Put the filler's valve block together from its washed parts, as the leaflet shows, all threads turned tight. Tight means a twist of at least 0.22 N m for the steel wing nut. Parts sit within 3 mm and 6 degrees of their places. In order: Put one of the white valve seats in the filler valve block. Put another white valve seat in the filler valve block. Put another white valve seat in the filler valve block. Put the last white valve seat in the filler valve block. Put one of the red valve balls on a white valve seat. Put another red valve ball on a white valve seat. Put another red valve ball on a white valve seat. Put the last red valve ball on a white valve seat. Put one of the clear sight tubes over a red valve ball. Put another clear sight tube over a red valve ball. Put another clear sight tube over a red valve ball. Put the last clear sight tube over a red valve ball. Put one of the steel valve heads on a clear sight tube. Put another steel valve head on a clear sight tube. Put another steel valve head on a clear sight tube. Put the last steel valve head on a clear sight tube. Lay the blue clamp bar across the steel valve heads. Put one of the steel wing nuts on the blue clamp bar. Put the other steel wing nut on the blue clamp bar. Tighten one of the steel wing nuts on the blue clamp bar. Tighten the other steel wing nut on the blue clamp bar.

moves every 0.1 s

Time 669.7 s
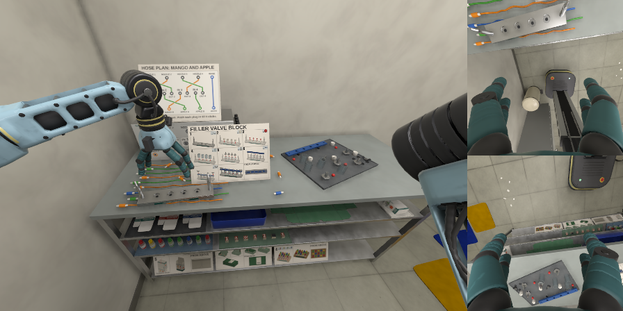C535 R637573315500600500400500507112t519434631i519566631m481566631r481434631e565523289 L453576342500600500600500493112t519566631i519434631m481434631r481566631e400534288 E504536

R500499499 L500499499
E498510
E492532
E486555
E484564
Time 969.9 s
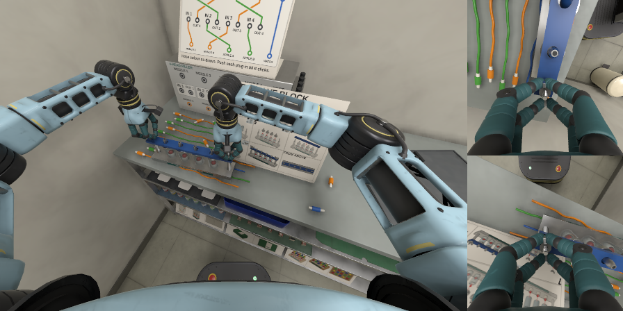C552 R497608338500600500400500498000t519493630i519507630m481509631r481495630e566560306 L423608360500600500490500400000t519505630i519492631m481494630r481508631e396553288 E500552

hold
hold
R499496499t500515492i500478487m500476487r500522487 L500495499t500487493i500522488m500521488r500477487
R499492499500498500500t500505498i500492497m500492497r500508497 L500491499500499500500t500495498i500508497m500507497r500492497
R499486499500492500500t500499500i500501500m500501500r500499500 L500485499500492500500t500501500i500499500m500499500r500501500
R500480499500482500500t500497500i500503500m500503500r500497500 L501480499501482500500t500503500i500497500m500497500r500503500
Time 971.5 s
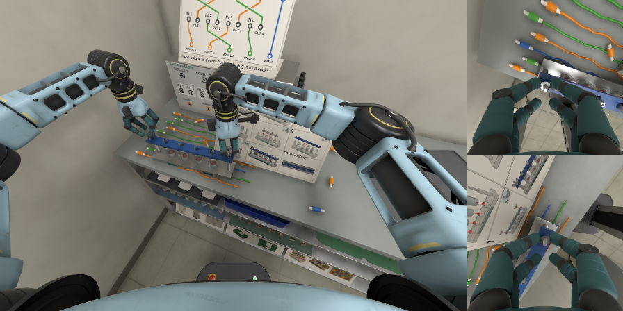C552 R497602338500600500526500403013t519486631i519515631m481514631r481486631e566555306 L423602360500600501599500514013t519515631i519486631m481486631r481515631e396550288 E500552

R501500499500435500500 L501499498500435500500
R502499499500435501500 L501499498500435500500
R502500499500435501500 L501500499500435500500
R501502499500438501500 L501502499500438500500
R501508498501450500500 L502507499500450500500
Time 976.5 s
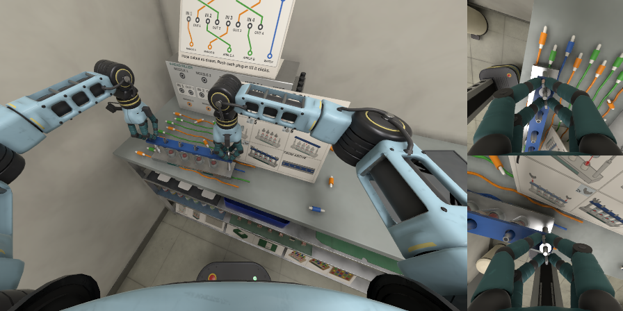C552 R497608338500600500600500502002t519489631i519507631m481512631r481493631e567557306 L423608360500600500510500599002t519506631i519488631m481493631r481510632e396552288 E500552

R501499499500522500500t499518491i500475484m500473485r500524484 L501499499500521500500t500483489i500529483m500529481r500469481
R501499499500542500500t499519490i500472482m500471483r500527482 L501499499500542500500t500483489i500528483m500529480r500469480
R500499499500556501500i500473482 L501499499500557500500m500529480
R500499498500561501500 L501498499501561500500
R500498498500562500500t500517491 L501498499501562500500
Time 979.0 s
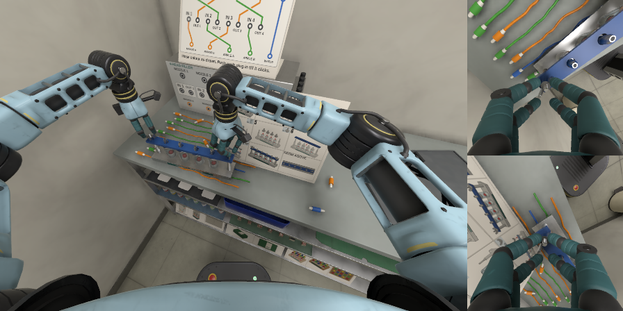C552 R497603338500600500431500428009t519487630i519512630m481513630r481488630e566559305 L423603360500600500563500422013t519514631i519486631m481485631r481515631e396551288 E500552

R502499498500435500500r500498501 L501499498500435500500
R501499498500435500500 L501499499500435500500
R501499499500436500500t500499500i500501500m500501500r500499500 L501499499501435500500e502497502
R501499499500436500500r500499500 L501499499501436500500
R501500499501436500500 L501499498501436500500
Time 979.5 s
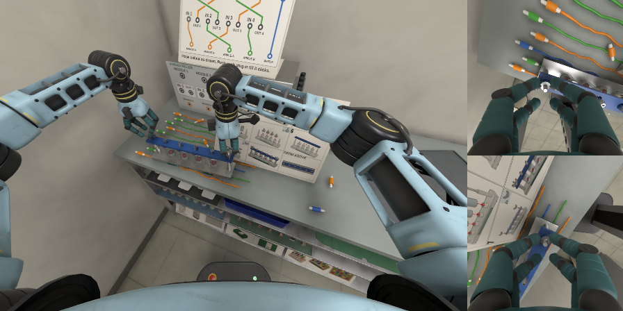C552 R497603338500600500525500403012t519486631i519514631m481514631r481486631e566557306 L423603360500600501599500514013t519515631i519485631m481485631r481515631e396550288 E500552

R501500499501435500500 L501499498500436500500
R501500499500435500500 L501500498500435500500
R501500499500435500500 L501500499500435500500
R501502499500438500500 L501502499500438500500
R501507499500450500500 L501507499500450500500
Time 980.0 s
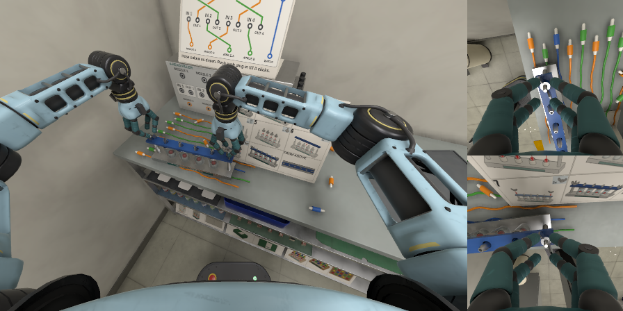C552 R497603338500600500596500471013t519485631i519514631m481515631r481485631e566556306 L423603360500600500541500591013t519515631i519485631m481485631r481515631e396551288 E500552

R502513498500466500500t500504500i500495500m500495500r500505500 L502512499500466500500t500495500i500506500m500504500r500494500
R501514498500482501500 L502513499500482500500
R501511499500497501500t500504500i500495500m500495500r500505500 L501511499500496500500t500495500i500506500m500504500r500494500
R501506499500523500500t500504500i500495500m500501500r500505500 L501506499501523500500t500495500i500501499m500504500r500494499
R501503499500548500500t500502500i500495500r500505500 L500503499500548500500t500495500m500504500r500499499
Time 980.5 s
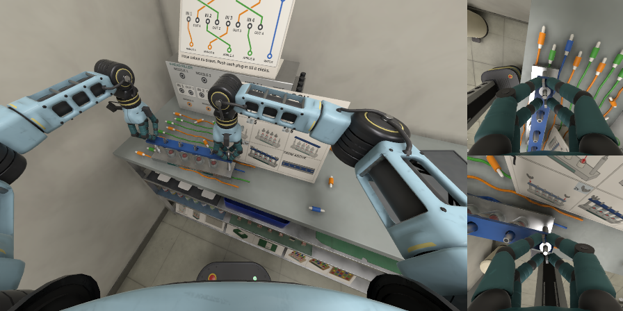C552 R497608338500600500600500492004t519489631i519509631m481512632r481491631e566558306 L423608360500600500520500598004t519509631i519489632m481489631r481510632e396553288 E500552

R501501499500564500500t500499500i500495500r500505500 L500500499500565500500t500495500i500500499m500504500
R501500499500570500500t500504498i500494497m500490496r500506497 L501500498500570500500t499500500m500504500e501498502
R501500499500571500500t500513494i500484491m500477490r500516491 L501499498500571500500t500499499
R501500499501571500500t500521489i500475483m500468482r500524483 L501499498500571500500t500492496i500514494m500510495r500486494
R501499499501571500500t500520489i500473482m500469482r500526482e498509499 L501499499501571500500t500484491i500524487m500521487r500475487
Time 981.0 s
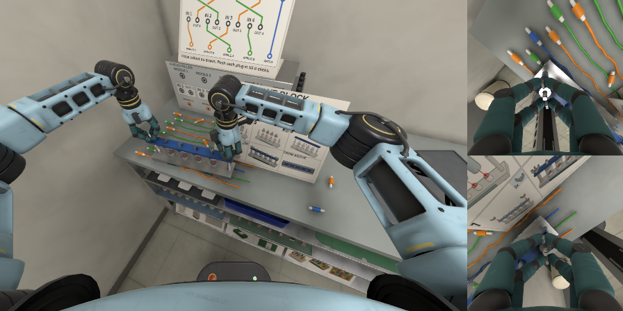C552 R497609338500600500542500409000t519491630i519506630m481510631r481496630e566560305 L423609360500600500595500530001t519505631i519488631m481494631r481511631e396552288 E500552

R500499499500572500500 L501499499501571500500t500480488i500531481m500527481r500468480
R500499499500572500500m500471482 L500499499501571500500i500530482r500470481
R500499499500571500500 L500499499500571501500t500482489
R500499499500571500500 L500499499500571501500
R500499499500571500500 L500499499500571500500
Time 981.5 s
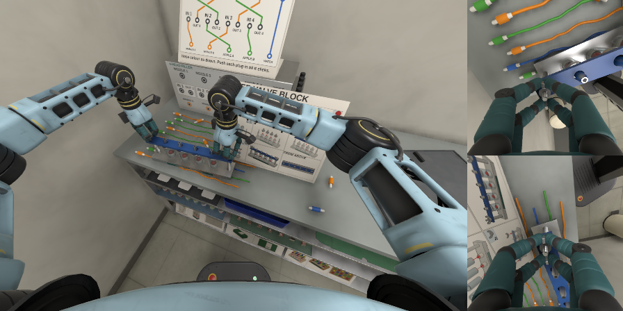C552 R497609338500600500436500423000t519491630i519505630m481510631r481496630e565563305 L423609360500600500569501427000t519504630i519490630m481495630r481509631e396553288 E500552

R500499499500571500500 L500499499500571500500
R500499499500567500500 L500499499500567500500e501497502
R500499499500546500500 L500498499500547500500
R500499499500523500500 L500498500500523500500
hold
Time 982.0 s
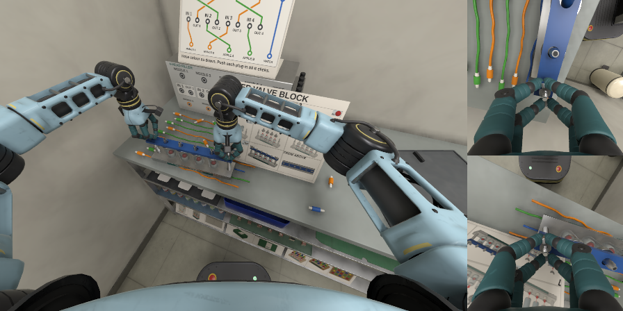C552 R497609338500600500400500497000t519491630i519505630m481510631r481496630e565565305 L423609360500600500490500400000t519504630i519490630m481495630r481509631e396552288 E500552

hold
hold
R500495499t500514493i500479487m500477488r500520488 L500495500t499486493i500523488m500520488r500477487
R500491499500498500500t500505498i500493497m500492497r500507497 L500491500500498500500t500495498i500508497m500507497r500492497
R500485499501491500500t500499500i500501500m500501500r500499500 L500485499501492500500t500501500i500499500m500499500r500501500
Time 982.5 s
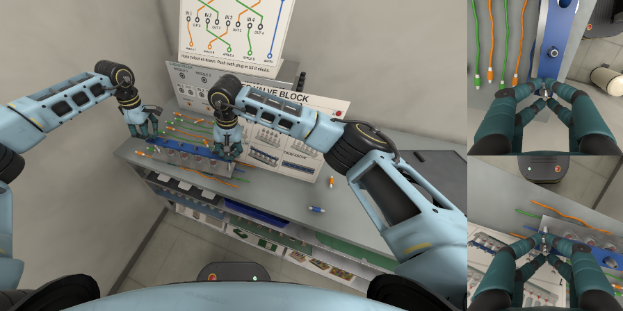C552 R497608338500600500400500498000t519491630i519506631m481510631r481494631e565565304 L423608360500600500491500400000t519506631i519490631m481495630r481510631e396552287 E500552

R500480499501482500500t500497500i500503500m500503500r500497500 L501480499501482500500t500503500i500497500m500497500r500503500
R500483498500465500500t500496500i500503499m500504500r500497499 L501482498501464500500t500503499i500494500m500495500r500504499
R500491498500449500500t500497500m500503500 L501490499500448500500t500507499i500494500m500493500r500505499
R501497499499439500500i500505500r500495500 L501497500500439500500i500498500r500502500
R501499500500436500500i500505501m500501500r500495501 L501499500500436500500t500505500
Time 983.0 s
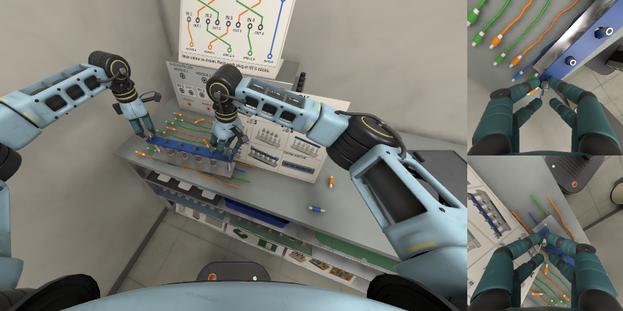C552 R497603338500600500424500435008t519487630i519511630m481514631r481490630e565561305 L423603360500600500555500417013t519514630i519485631m481487630r481515631e396550288 E500552

R501500499500435500500t500499501r500495501 L502499498500436500500t500502501m500498501
R501499498500435500500 L502498498500436500500
R502499498500435500500 L501498498500436500500
R502499499500436500500t500499500i500501500 L501499499500435500500m500499500e502499501
R501500499500436500500 L501500499501435500500
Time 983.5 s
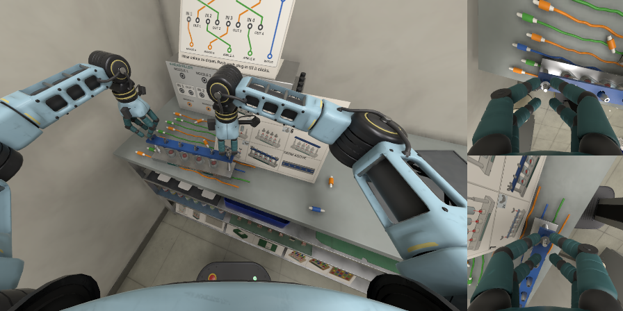C552 R497603338500600500515500401012t519486631i519514631m481514631r481486631e566559306 L423603360500600500600500503013t519515631i519485631m481486631r481514631e396551288 E500552

R501499499500435500500 L501499499501435500500
R501499499500435500500 L501499498500435500500
R501499499500435500500 L501499498500435500500
R501500499500436500500 L501500499500436500500
R501502499500438500500 L501502499500438500500e502499501
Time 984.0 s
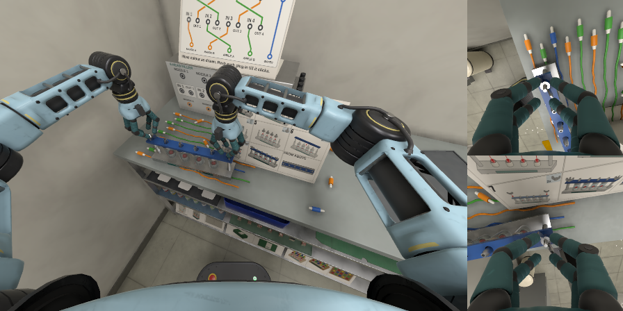C552 R497603338501600500592499461013t519485631i519514631m481514631r481486631e566557306 L423603360500600500549500587013t519515631i519486631m481485631r481514631e396551288 E500552

R501508499500450501500 L501507499500450500500
R502513499500465501500t500505500i500495500m500495500r500505500 L501512498500466500500t500495500i500504500m500505500r500495500
R502514499500482500500 L501513499500482500500
R501511499501497500500t500505500i500495500m500501500r500505500 L501511499500497500500t500495500m500505500r500495500
R500506499501523500500t500501500i500495500m500502500r500505500 L501507499500523500500t500495500i500499500m500505500r500501500
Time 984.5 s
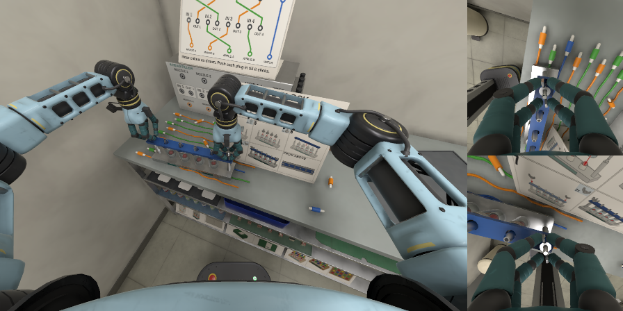C552 R497609338500600500600500498004t519489631i519510631m481513631r481490631e566559306 L423609360500600500514500599006t519510631i519488631m481490631r481511631e396552288 E500552

R501503498500548500500t500499500i500495500r500505500e500508499 L501503499500548500500t500495500i500498500m500505500
R501501498500565501500i500495500r500505500 L501500499501564500500t500495500m500505500
R502500499500570501500t500509496i500490495m500487495r500510495 L501499499501570500500t500498499i500506498m500503498r500493498e500499501
R501499499500571500500t500518492i500480488m500475488r500519488 L501499498501571500500t500493496i500516494m500512494r500483493
R501499499500571500500t500523488i500473481m500468482r500525482 L501499498500571501500t499487492i500526487m500521487r500473486
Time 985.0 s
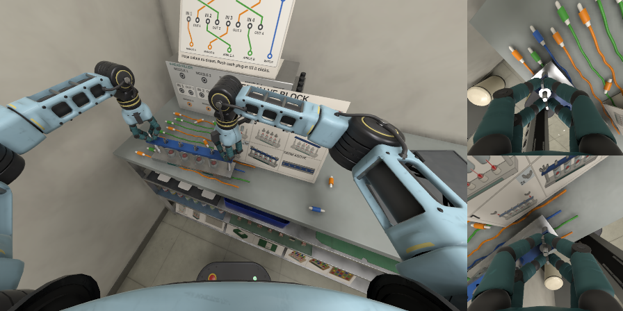C552 R497609338500600500552500414000t519491631i519505630m481511631r481496630e566561305 L423609360500600500591500541000t519504630i519489630m481495630r481511631e396552287 E500552

R501499499500571500500t500521489m500471483 L501498498500571501500t499483489i500530483m500527482r500469481
R501499499500571500500i500473481 L501498498500571500500i500528484m500526482
R501499498500572500500t500519490 L501498498500572500500t500484490r500471482
R500499498500572500500 L500498498500571500500
R500499498500571500500 L500498499501571500500i500527484
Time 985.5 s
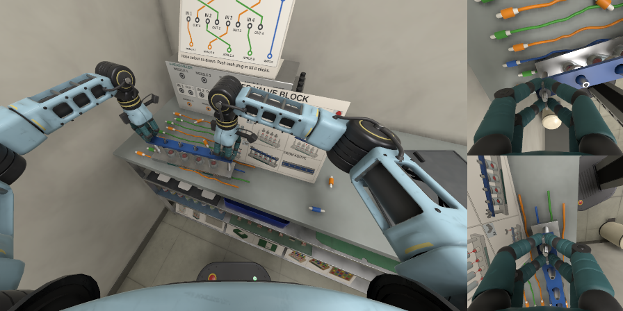C552 R497609338500600500445500417000t519491630i519505630m481511630r481497629e566563305 L423609360500600500576500436000t519504629i519490630m481495630r481509631e396553287 E500552

R500499498500571500500e495509499 L500498499501571500500
R500499499500571500500 L500498499500571500500
R500498499500567500500t500515493i500479487m500479489r500519488 L500497499500567500500t500487493i500521489m500520488r500478488e502497503
R500495499500546500500t500505498i500493497m500493497r500507497 L500495499500546500500t500496498i500507497m500507497r500492497
R500491499t500499500i500501500m500501500r500499500 L500491499t500501500i500499500m500499500r500501500
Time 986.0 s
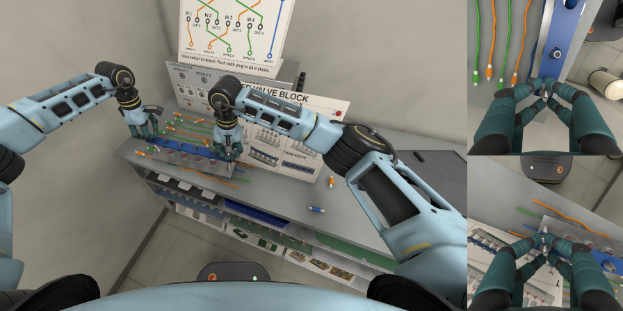C552 R497609338500600500400500496000t519490631i519506631m481511631r481495630e565566304 L423609360500600500493500400000t519505630i519489630m481495630r481511631e396552287 E500552

R500485499501499500500t500497500i500503500m500503500r500497500 L500485499500499500500t500503500i500497500m500497500r500503500
R500481498501483500500t500497500i500504500m500504500r500496500 L501480499501484500500t500504500i500495500m500495500r500504500
R500486498500464500500r500498499 L501485498500465500500r500503500
R501493499500449500500i500505500m500500499r500496500 L501491499500449500500t500504500i500499500m500495500r500501500
R501497500500439500500t500499500i500505500m500499500r500495500 L501497500500439500500t500504500i500501500m500496500
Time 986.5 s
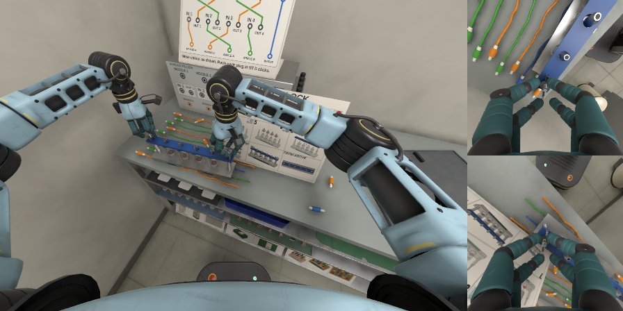C552 R497603339500600500412500452008t519487631i519511631m481514630r481491630e565562305 L423603360500600500537500407009t519510630i519485631m481489630r481515631e396550288 E500552

R501499499500436500500m500499500r500495501 L501499499500436500500t500504501m500496501
R501499498500436500500t500499500m500500501r500496501 L501499498500435500500
R501499498500436500500 L501499498500435500500t500502501i500500501
R502499498500435500500i500501500 L501499499500435500500e502498501
R502499499500435500500 L502499499500435500500m500499500
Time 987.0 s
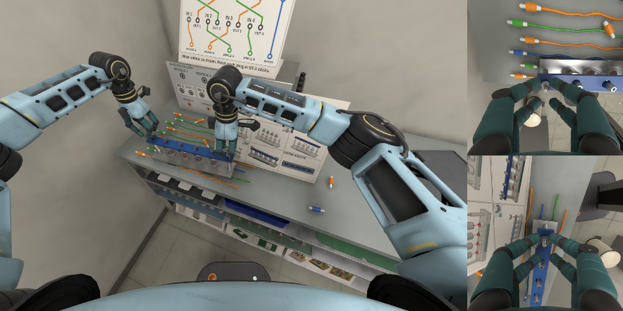C552 R497603338500600500485500401012t519486631i519514631m481514631r481486631e566560305 L423603360500600500596500473012t519514631i519486631m481486631r481514631e396551288 E500552

R501499500500435500500 L502499499500435500500
R501500499500436500500 L501499498500436500500
R501500499500436500500 L501499498501436500500
R501499499500435500500e499501500 L501499499501435500500
R501500499501435500500 L501500499500435500500e502499501
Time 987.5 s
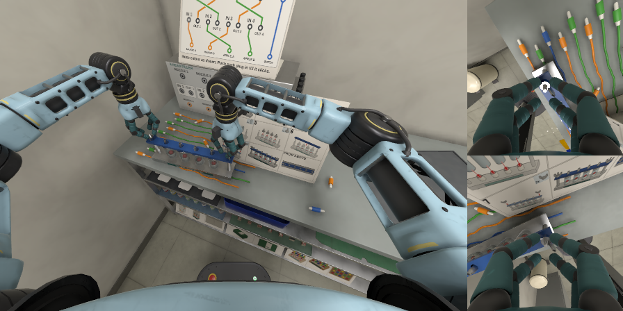C552 R497603338500600500583500444013t519486631i519515631m481514631r481486631e566558306 L423604360500600501566499575012t519514631i519486631m481486631r481514631e396551287 E500552

R501502499500438500500 L501502499500438500500
R502508499500450500500 L501507499500451500500
R501513498500466500500t500505500i500496500m500495500r500505500 L501512499500466500500t499495500i500506500m500505500r500494500
R501514498500482501500 L501513499500481500500
R501511499t500505500i500496500m500499500r500505500 L501511499t500495500i500501500m500505500r500494500
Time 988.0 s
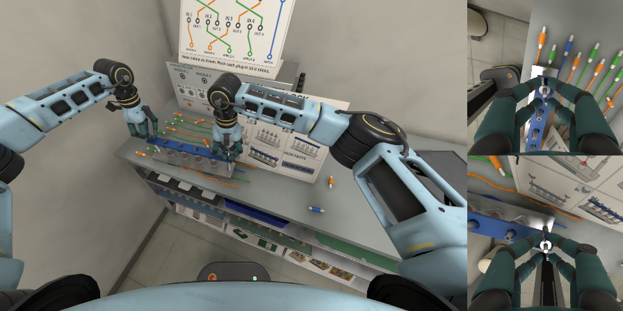C552 R497607338500600500600500500007t519489631i519512631m481513632r481489631e566559306 L423607360500600501512499599007t518511631i519488632m481488631r481511632e396552288 E500552

R501507499500498500500t500500499i500496500r500505500 L501507499t500495500i500499499m500505500r500500499
Rt500499500i500496500r500505500 Lt500495500m500505500r500501499
R501500499i500496500r500505500 Lt500496500m500505500
Ri500496500 L501499498t500496497i500511496m500508496r500490496
Rt500503499i500495498m500493498r500505498 Lt500489493i500522490m500519489r500478490
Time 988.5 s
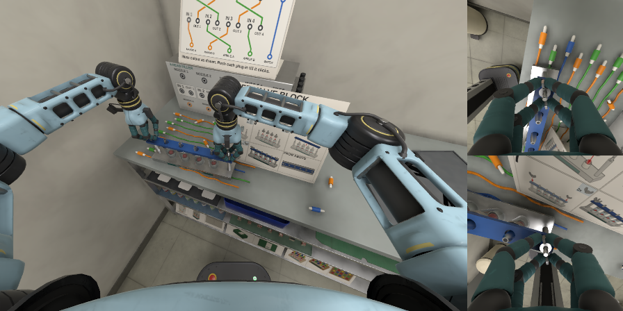C552 R497609338500600500600500502003t519489631i519508631m481513631r481494632e566560305 L423609360500600501510499599000t519505631i519489631m481494631r481510631e396553288 E500552

R501499499501504500500t500511495i500484492m500481492r500516491 L501499499500504500500t500482488i500531482m500527481r500469482
R501499499501522500500t500518491i500474484m500472484r500526483 L501498499500522500500m500527481r500470482
R501499499500543501500t500519489i500472481m500470481r500529480 L501498499500543500500i500528483
R501499499500556501500t500518490 L501498499500556500500
R501499499500561500500m500471482r500528481 L501498499500561501500t500483490
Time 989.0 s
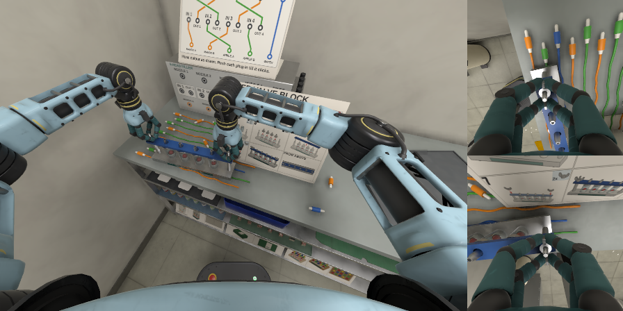C552 R497610338500600500587500451000t518492630i519505630m481510631r481496630e566561305 L423610360500600500559500581000t519505630i519491630m481494630r481508630e396553288 E500552

R501499498500562500500 L501498498501562501500
R500499498500563500500 L501498498501563500500
R500499498501563500500 L500498499500562500500
R500499498500562500500 L500498499500562500500e502498503
R500499498500562500500 L500498499500562500500
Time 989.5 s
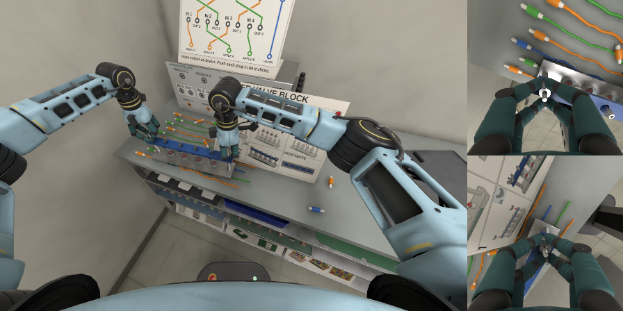C552 R497609338500600500508500400000t519492630i519505630m481510631r481496630e566563305 L423609360500600500600500496000t519505630i519491630m481494630r481508630e396553287 E500552

R500499499500562500500 L500498499501562500500
R500499499500563500500 L500498499501562500500
R500499499500563500500 L500498499501563500500
R500499499500562500500 L500498499500563500500
R499499499500562500500 L500498499500562500500
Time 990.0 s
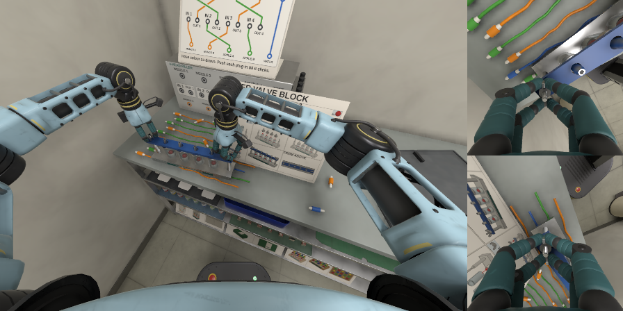C552 R497609338500600500421500438000t519492630i519505630m481510631r481496630e565565305 L423609360500600500552500414000t519505630i519491630m481494630r481508630e396553287 E500552

R499499499500562500500e496509498 L500498500500562500500
R499498499500559500500t500513493i500479487m500478487r500522486 L500498500500559500500t500487493i500522488m500521487r500477487
R499495499500541500500t500505498i500493496m500492496r500508496 L500495500500541500500t500496498i500508497m500508497r500492497
R500491499500519500500t500499500i500501500m500501500r500499500 L500491499500519500500t500501500i500499500m500499500r500501500
R500485499500498500500t500497500i500503500m500503500r500497500 L501485499501498500500t500503500i500497500m500497500r500503500
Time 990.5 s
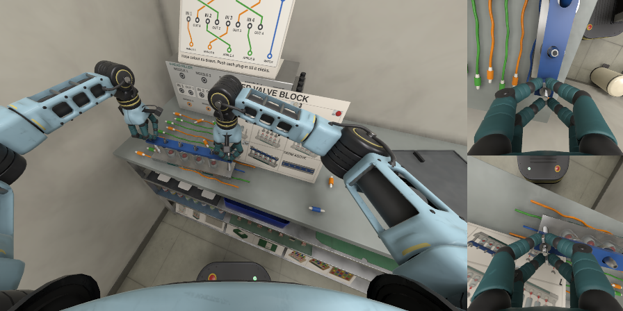C552 R497608338500600500400500499001t519489630i519507630m481511631r481494631e564567304 L423608360500600500490500401001t519507630i519490631m481493631r481511631e396553287 E500552

R500481499501483500500t500497500i500504500m500504500r500497500 L501481499501483500500t500504500i500495500m500495500r500504499
R500486498500465500500 L501485498500464500500e503491502
R501492499500449500500t500501500m500501500r500499499e502483503 L501492499500449500500t500503500i500499500m500496500r500501500
R502497500500439500500t500500501i500504500r500495500e504485502 L501496499500439500500t500503500i500499500m500496500r500501500
R502498500500436500500t500499500i500504500m500500501r500494500 L501498499500436500500t500503500
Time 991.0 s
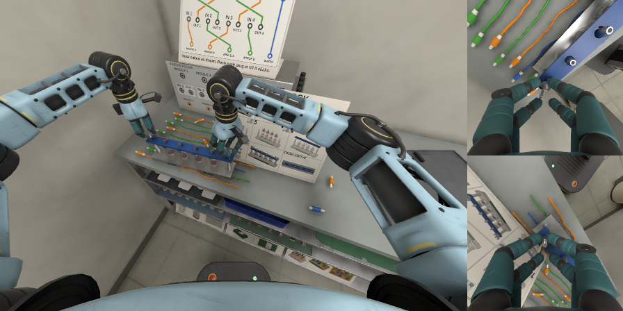C552 R497603338500600500423500436008t519488631i519511630m481514631r481489631e565561305 L423603360500600500554500416010t519512630i519486631m481487631r481513631e396550288 E500552

R501499499500435500500t500498500m500501500 L501498499500435500500
R501500498500435500500t500498500i500503501 L501499498500435500500t500502500
R501499499500436500500 L501499498500435500500t500501501
R501499499500436500500 L501499498500436500500t500501501r500501501
R501499499500435500500 L501499499500436500500m500499500
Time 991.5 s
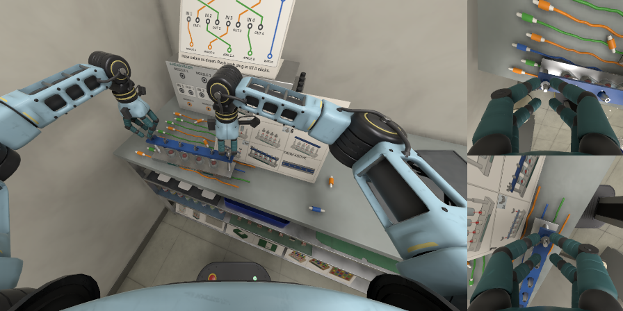C552 R497603338500600500514500401013t519485631i519515631m481515631r481485631e566559306 L423603360500600500600500503013t519515631i519486631m481486631r481514631e396550288 E500552

R501499498500435500500 L501499499500436500500
R501499499500435500500 L501499499500435500500
R501500499500436500500 L501500498500435500500
R501501499500436500500 L501501498500435500500e501497500
R501502498500438500500 L502502499500438500500
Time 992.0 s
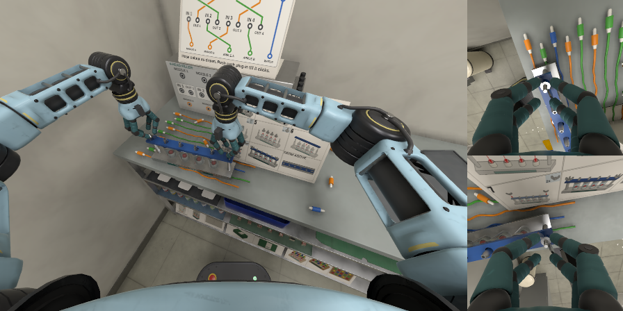C552 R497604338501600500592499460013t519485631i519515631m481515631r481485631e566557306 L423604360500600500550500587013t519515631i519486631m481485631r481515632e396550287 E500552

R502507498500450500500 L501507499500450500500
R502513499500465501500t500504500i500495500m500496500r500505500 L501512499500466500500t500495500i500504501m500504501r500494500
R502514499500482501500 L501513499500482500500
R501511499501497501500t500504500i500495500m500496500 L501511499500497501500t500494499i500504500m500505500r500494499
R501506499501523500500t500504500i500494500m500498500r500505500 L501506499501523501500t500494500i500506500m500506500r500494500
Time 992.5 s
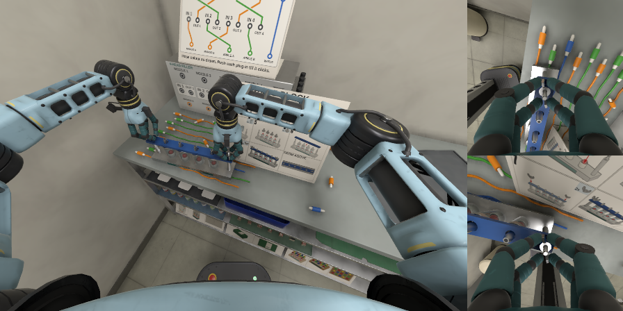C552 R497609338500600500600500497005t519489631i519510631m481512631r481490631e566559305 L423609360500600500515500599005t519509631i519488632m481489631r481510632e396551288 E500552

R501503499500548500500t500499500i500495500m500501500r500505500 L501502498501548500500t500495500i500501500m500506500r500499500
R501501499500565500500i500495500r500505500 L501500498500564500500t500496500i500500499m500506499
R501500499500570500500t500504499i500495498m500493498r500505498 L501500499500570500500t500496498i500509496m500506497r500491496
R501500499500571500500t500514494i500485491m500480491r500515491 L501500499500571501500t500490494i500522489m500516491r500477488
R500500499500571500500t500521490i500476484m500470483r500524484 L501500499500571501500t500483489i500532481m500525483r500467479
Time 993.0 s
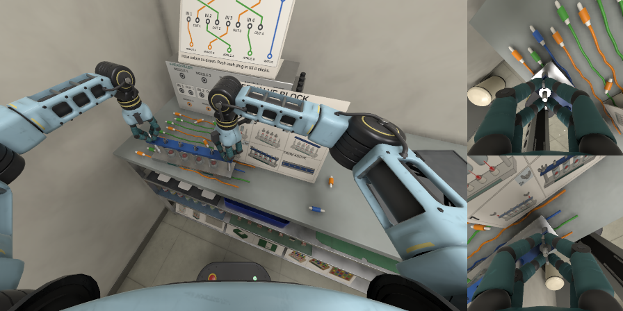C552 R497609338500600500550500414000t519490630i519505631m481511631r481496630e566560305 L423609360500600500591500540000t519505630i519491631m481494631r481509631e396552288 E500552

R500499499500571500500t500521489i500473482m500470482r500526482 L501499499500571500500t500482488i500532480m500527481r500468478
R500499499500571500500e497508499 L501499499500571500500t500482489i500530481m500527482r500469479
R500499499501571500500t500519490i500473482 L500499499500572500500
R500499499501571500500 L500499499500572500500t500483490e501498501
R500499499500571500500 L500499499500571500500r500469480
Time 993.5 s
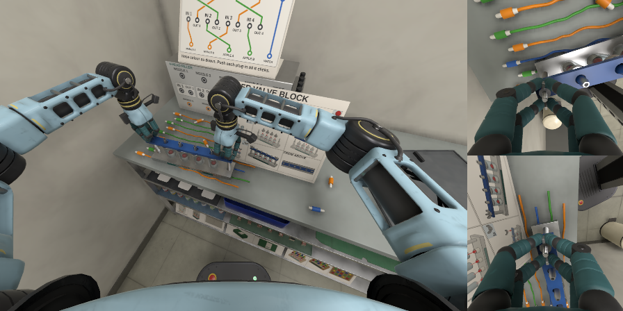C552 R497609338500600500444501417000t518491630i519505630m481510630r481496629e565563305 L423609360500600500576500435000t519505630i519491631m481495630r481508631e396552288 E500552

R500499499500572501500 L500499499500571500500
R500499499500572501500 L500499499500571500500
R500500499500495500500 L500499499500495500500m500524484
Rt501521489i500477484m500469481r500522485
Lt500485491i500532479r500466477
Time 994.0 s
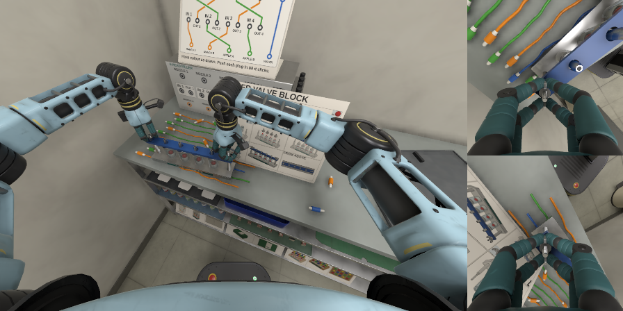C552 R497610338500600500422500438000t519493629i519507631m481507630r481493630e565564305 L423610360500600500553500415000t519507630i519493630m481492631r481506631e396553288 E500552

Ri500471480m500475484r500527482 Lt500481490i500527483m500529481r500472481
hold
Rt499513493i500474484m500479488r500525485 Lt500483491i500522486m500526484r500477485
Rt500506497i500488495m500491496r500511495 Lt500493497i500510496m500512495r500490495
Rt500499500i500501500m500501500r500499500 Lt500501500i500499500m500499500r500501500
Rt500497500i500503500m500503500r500497500 Lt500503500i500497500m500497500r500503500
Rt500496500i500505500m500504500r500496500 L500500499t500504500i500495500m500495500r500504500
Rt500492501i500508500m500508500r500492500 Lt500508500i500491500m500492500r500510500
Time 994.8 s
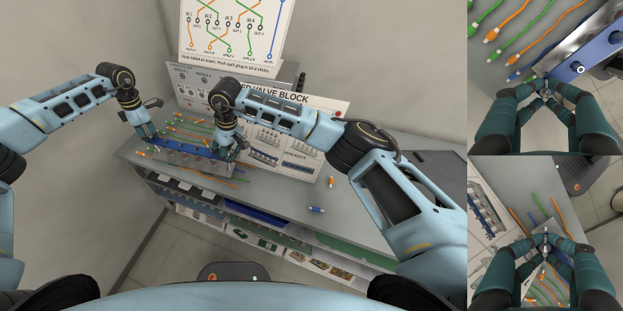C552 R497610338500600500423500436004t519490630i519511631m481510630r481489631e565564305 L423609360500600500554500416004t519511631i519491630m481489631r481509631e396553288 E500552

R501499499m500507501r500492500 Lt500508500m500494500
Rr500495500 Lt500504500r500506500
Ri500502500
hold
Rm500501500
hold
Rt500499500
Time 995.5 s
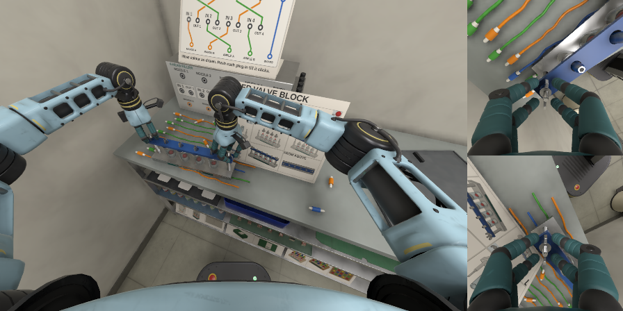C552 R497610338500600500423500436018t519483631i519517631m481517631r481483631e566564305 L423610360500600500555500416018t519517631i519483631m481483631r481517631e396553288 E500552

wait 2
R501495499 L501496499
R501490499 L501491499
R501482499 L501484499
R502476498t500496500i500504500m500504500r500496500 L502479498t500504500i500495500m500496500r500505500
R512466494t500484500i500516500m500516500r500484500e512479501 L505469491t500516500i500484500m500484500r500516500
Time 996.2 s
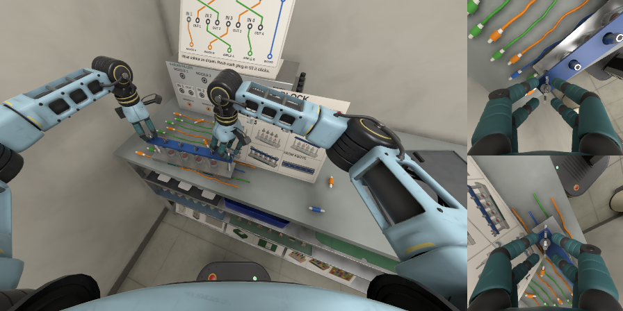C552 R497605338500600500423500436019t519483631i519517631m481517631r481483631e565561305 L423606360500600500555500416018t519517631i519483631m481483631r481517631e396551288 E500552

R527458487t500475500i500525500m500526500r500475500e529467499 L509459483t500525500i500475500m500475500r500525500
R545462480m500522500e548469494 L517460468
R559473473e561474485 L524469454t500512500
R567483469r500494500e565485478 L529479445i500494500
R570488468e565493471 L530485441
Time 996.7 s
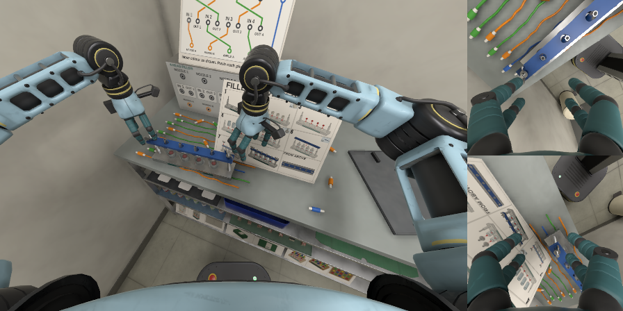C552 R517591330500600501423501436068t519458631i519542631m481542631r481458631e587550301 L430591346500600502555502416068t519543631i519458631m481458631r481542631e390547281 E500552

R570489469e561497465 L530488440
R569489469 L530488440m500499500r500501500e489497484
R566490470 L528489443e493495488
R563490471 L526490448
R552493476 L521493458
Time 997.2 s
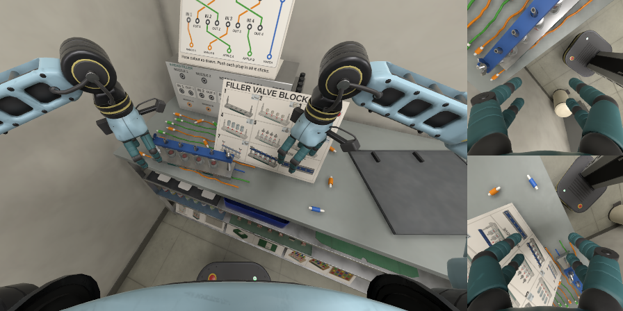C552 R547585317499600501423500436069t519457631i519543631m481543631r481457631e613549282 L443585320499600502555502416070t519543631i519457631m481457631r481543631e384545273 E500552

R539494482499501499500 L516494469498501499500
R523497489 L509497481
hold
L500500497499500500500
hold
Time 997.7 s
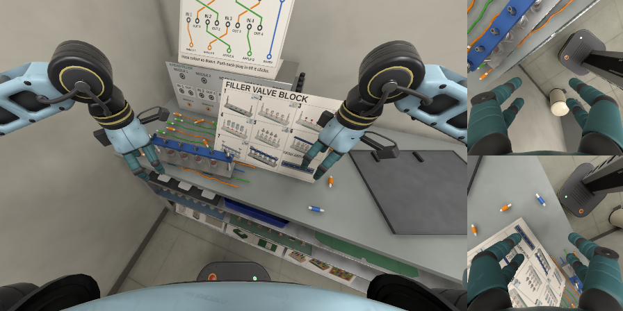C552 R557584312500600501422500437069t519457631i519543631m481543631r481457631e620549273 L447584312500600500554500416070t519543631i519457631m481457631r481543631e384544272 E500552

hold
hold
hold
hold
hold
